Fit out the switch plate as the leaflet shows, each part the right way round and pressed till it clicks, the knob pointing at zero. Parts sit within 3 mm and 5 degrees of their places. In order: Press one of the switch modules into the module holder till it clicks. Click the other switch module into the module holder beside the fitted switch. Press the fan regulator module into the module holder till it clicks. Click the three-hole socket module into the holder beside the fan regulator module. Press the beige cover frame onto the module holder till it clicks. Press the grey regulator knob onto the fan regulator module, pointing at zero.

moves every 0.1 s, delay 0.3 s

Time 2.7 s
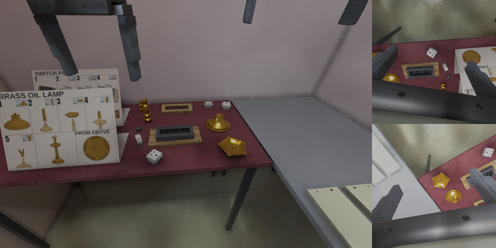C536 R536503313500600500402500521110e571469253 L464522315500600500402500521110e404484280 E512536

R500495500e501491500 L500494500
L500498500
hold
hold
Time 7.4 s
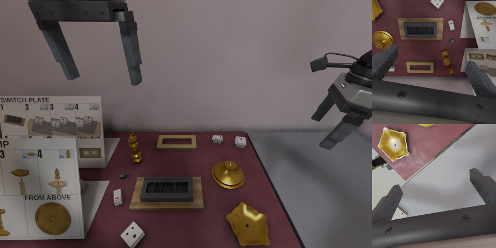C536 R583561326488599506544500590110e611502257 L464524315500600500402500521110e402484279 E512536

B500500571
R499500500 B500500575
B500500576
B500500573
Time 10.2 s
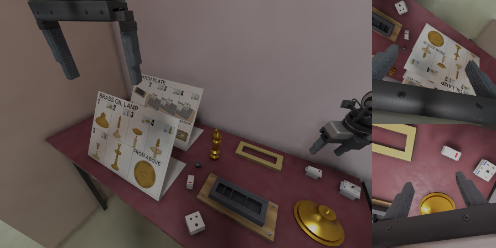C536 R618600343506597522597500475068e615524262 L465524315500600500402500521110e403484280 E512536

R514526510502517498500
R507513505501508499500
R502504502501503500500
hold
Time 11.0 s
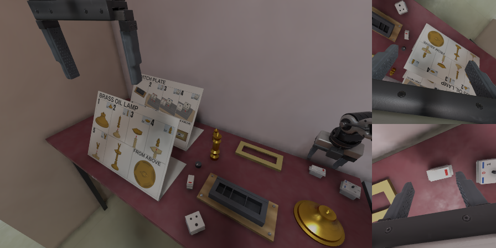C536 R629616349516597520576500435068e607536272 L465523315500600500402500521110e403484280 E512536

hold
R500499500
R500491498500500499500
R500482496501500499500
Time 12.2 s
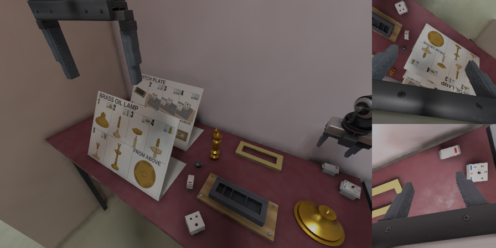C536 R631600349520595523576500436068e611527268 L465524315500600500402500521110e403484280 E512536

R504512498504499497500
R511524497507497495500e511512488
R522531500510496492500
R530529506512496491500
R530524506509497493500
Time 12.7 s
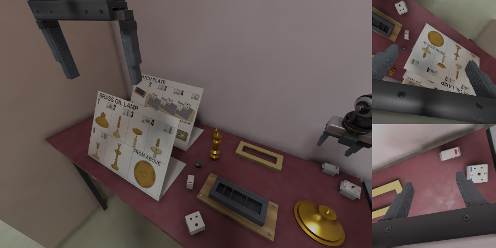C536 R632603349522594527577500436068e613529266 L465524315500600500402500521110e403484280 E512536

R526517504
R515508503
R505503501
hold
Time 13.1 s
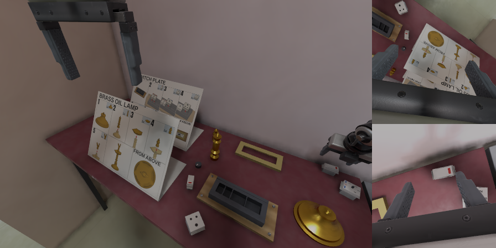C536 R645615351530587540580500440068e613537265 L464524315500600500402500521110e403484280 E512536

hold
R501507501
R502515501
R502522500
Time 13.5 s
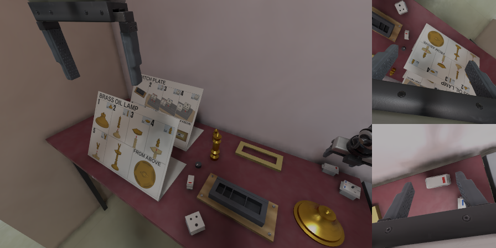C536 R646616351530587540580500440068e613539265 L464524315500600500402500521110e403484280 E512536

R502524500
R501521500
R501515500
R500508500
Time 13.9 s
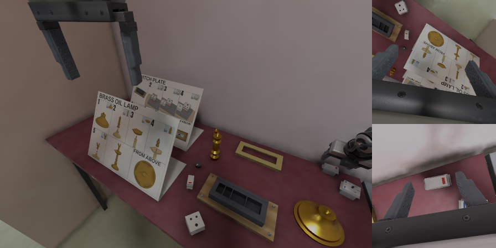C536 R647624351530587540580500440068e610545268 L464524315500600500402500521110e403484280 E512536

hold
hold
hold
R501500500500500500460
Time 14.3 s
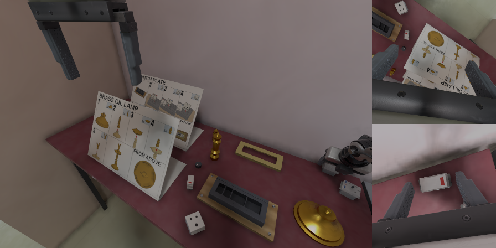C536 R647628351530587540580500440068e608548269 L465524315500600500402500521110e403484280 E512536

R501500500500500500460
R500500500500500500460
R499500500500500500490
R500500500500500500490
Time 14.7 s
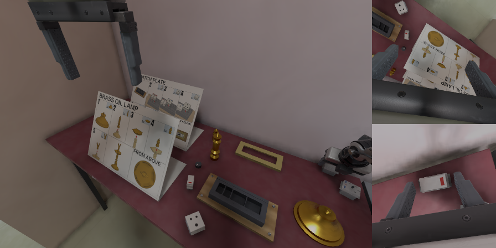C536 R647628351530587540580500440044e608548269 L465524315500600500402500521110e403484280 E512536

R500500500500500500490
hold
hold
hold
hold
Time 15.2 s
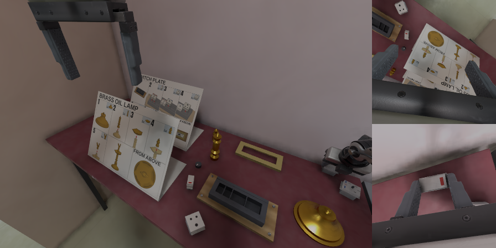C536 R647628351530587540580500440044e608548269 L465524315500600500402500521110e403484280 E512536

hold
R494488499500498500500
R485476497500495500500
R469472493500489500500
R453476489500483500500e521473475
R443480488500478500500e518480475
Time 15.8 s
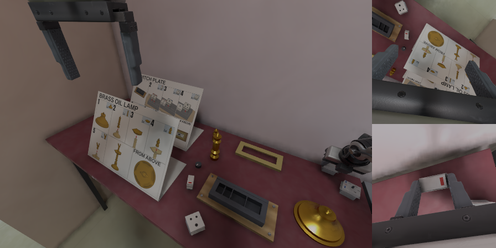C536 R644623351529586541582500443044e612543266 L464524315500600500402500521110e403484280 E512536

R440483488500474501500e515488478
R438487487499472501500e509490482
R437490486499471500500e506492488
R436492485500469500500e504495492
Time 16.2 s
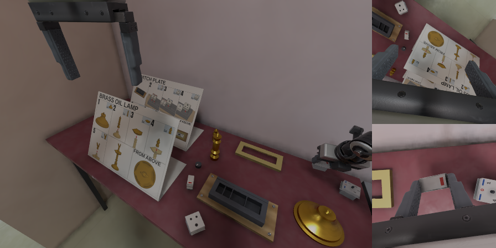C536 R622615346515586548595500470044e619534256 L465524315500600500402500521110e403484280 E512536

R436493485500468501500e502495495
R437493485500468501500
R436495485499468500500
R436495485500469500500
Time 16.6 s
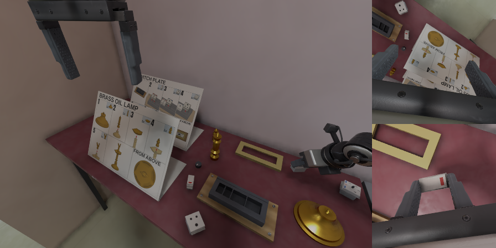C536 R596610340494586550599500513044e621530252 L465524315500600500402500521110e403484280 E512536

R436496483500470500500
R437497483500471501500e489498519
R438499483499473501500
R440502483499476500500
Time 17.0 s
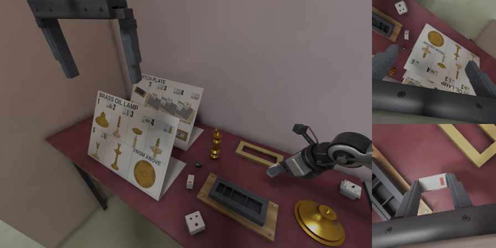C536 R569608333473587542583499555044e620529255 L465523315500600500402500521110e403484280 E512536

R444506484500480500500
R457511488500486500500
R473513493500492501500
R488510497
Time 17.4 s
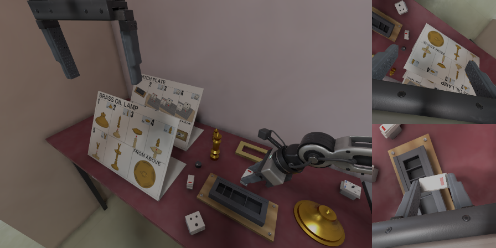C536 R543609326460587529559500581044e613530265 L465523315500600500402500521110e403484280 E512536

R497504499
hold
hold
R499501500
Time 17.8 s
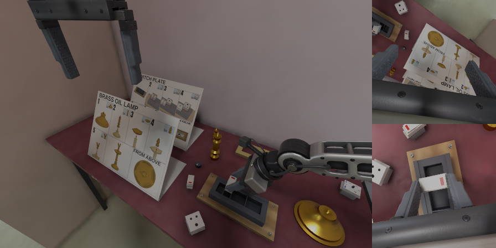C536 R536613324457586526553500585044e610532269 L465523315500600500402500521110e403484280 E512536

R498503500
R498506500
R499509500
R500511500
R500512500e496504504
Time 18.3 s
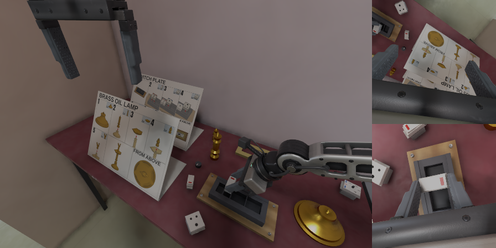C536 R535614324457587526553500585044e609533270 L465523315500600500402500521110e403484280 E512536

R500510500
R500507501
R500507500500500499500
R500506500
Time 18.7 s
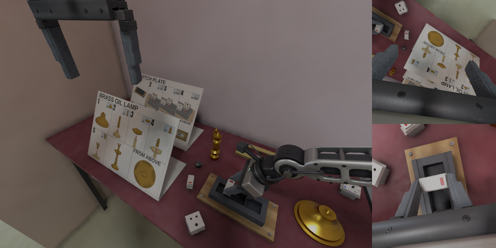C536 R535618324457587526553500585044e608535271 L465524315500600500402500521110e403484280 E512536

R500504500
hold
hold
R500507500
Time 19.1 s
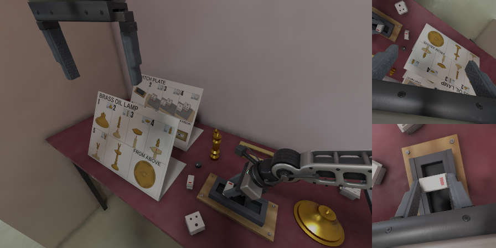C536 R535621324458587526553500585044e608536272 L464524315500600500402500521110e403484280 E512536

R500512500
R499514501
R498514501
R498516502
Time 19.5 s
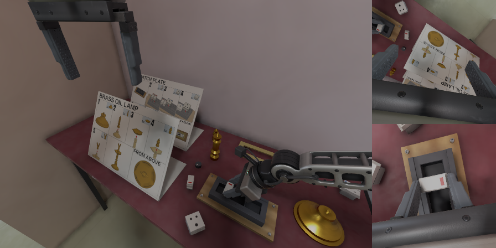C536 R535623324458587527553500585044e607537272 L464524315500600500402500521110e403484280 E512536

R497515502
R497516502500500500500
hold
hold
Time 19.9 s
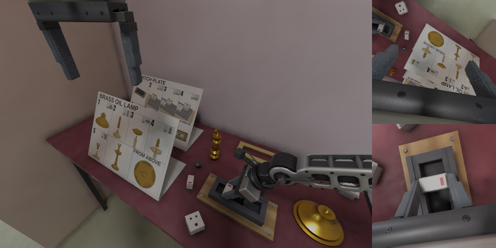C536 R535624325457587527553500585044e607539273 L465524315500600500402500521110e403484281 E512536

R499509501
R500503500
R500500500
R500498500
hold
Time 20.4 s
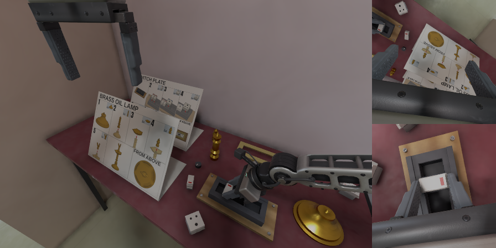C536 R535624324457587526553500585044e607538272 L464524315500600500402500521110e403484280 E512536

R501498500 L501500500
hold
R500498500 L500500499
L499500499
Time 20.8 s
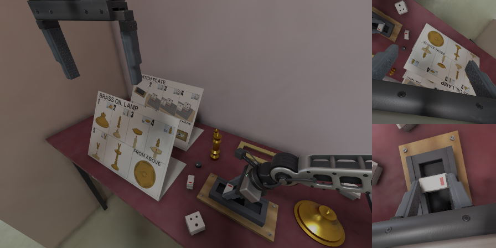C536 R535624324457587526553500585044e607538272 L465524315500600500402500521110e403484280 E512536

R500498500500500500513
hold
R501499499
hold
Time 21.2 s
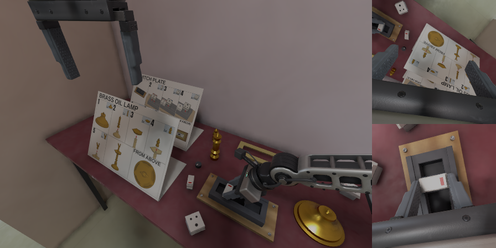C536 R535624324457586526553500585057e607538272 L465524315500600500402500521110e403484280 E512536

hold
hold
R499489501499506499500
R497479502498513497500
R493480504496523495500e495499505
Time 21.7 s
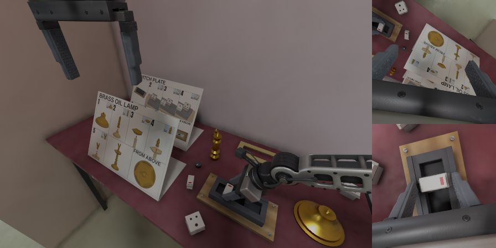C536 R535623324457587526553500585057e608538271 L465524315500600500402500521110e403484280 E512536

R489487505495532495500e490514509
R488492506493539495500
R487493506491543495500
R486494506490546496511
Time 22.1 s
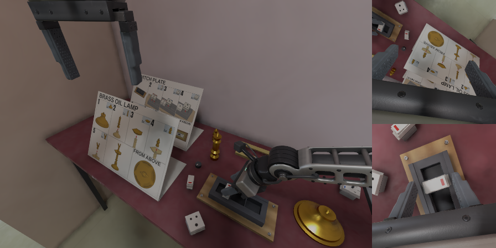C536 R534616325469590532572500570057e606538274 L465524315500600500402500521110e403484280 E512536

R486496504489547498500
R486497504489547500500e462505521
R486499504489547502500e465504517
R484500504489547504500
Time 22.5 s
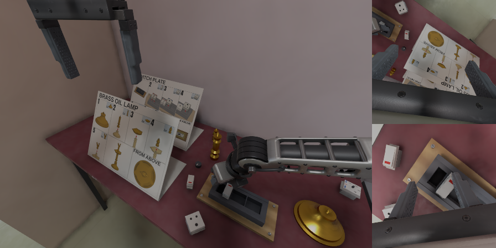C536 R527613328498596529600500505068e592541284 L465523315500600500402500521110e403484280 E512536

R484502504490547505500
R483502506491547507500
R482503507493546508500
R480503508495546510500
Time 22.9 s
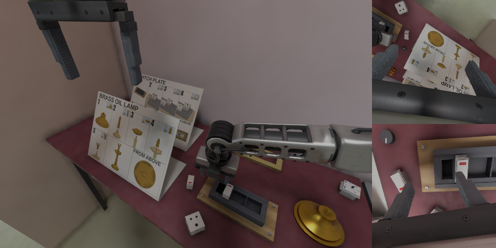C536 R521613330507599510580500440068e578544289 L465524315500600500402500521110e403484280 E512536

R478503509496547511500
R478505509498544511500
R479508509500540509500
R485508507500529507500
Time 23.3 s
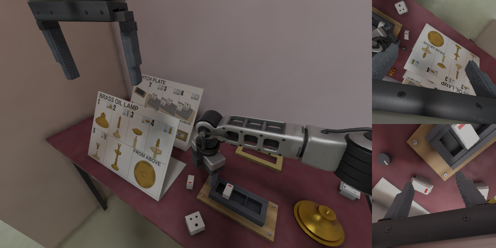C536 R512614333496600499523500403068e572549290 L465524315500600500402500521110e403484280 E512536

R493504504500514504500
R499501501
hold
hold
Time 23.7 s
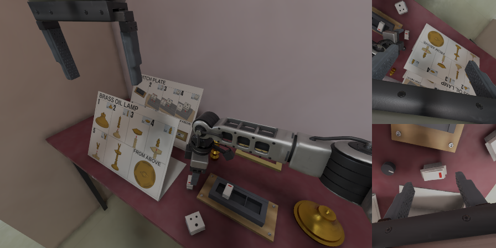C536 R506617336486599502482499402068e570553290 L465524315500600500402500521110e403484280 E512536

R498507501501499503500
R495515501502499506500
R494522501502499508500
R495523501501498508500
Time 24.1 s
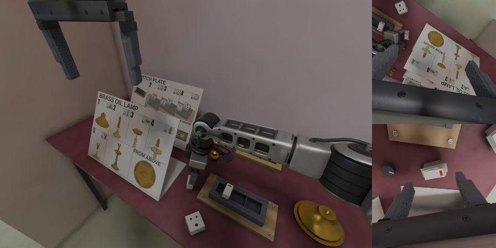C536 R506617336486599503481500402068e570554290 L465524315500600500402500521110e403484280 E512536

R497520501
R499515500
R499508500
R500503500
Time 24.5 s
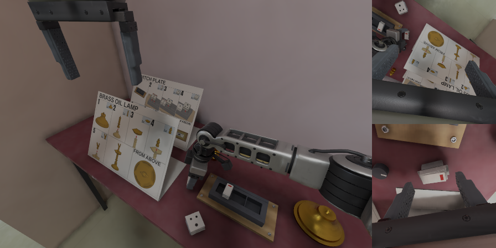C536 R504627336475597504483500401068e571560287 L465524315500600500402500521110e403484280 E512536

hold
hold
R500500500501500500460
R500500500500500500460
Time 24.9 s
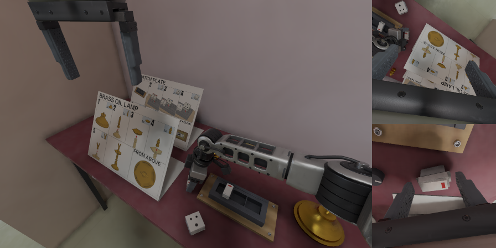C536 R503629336475597504483500401068e570561287 L465524315500600500402500521110e403484280 E512536

R500500500500500500460
R500500500500500500490
R500500500500500500490
R500500500500500500490
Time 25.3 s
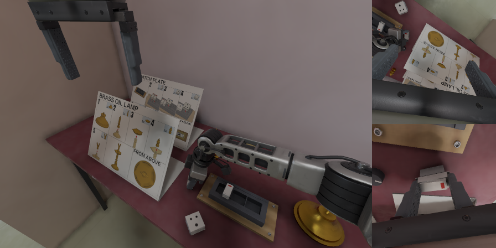C536 R503629336475597504483500401044e570561287 L465524315500600500402500521110e403484280 E512536

hold
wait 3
R502487499
R504475497500498500500
R510468493500489501500
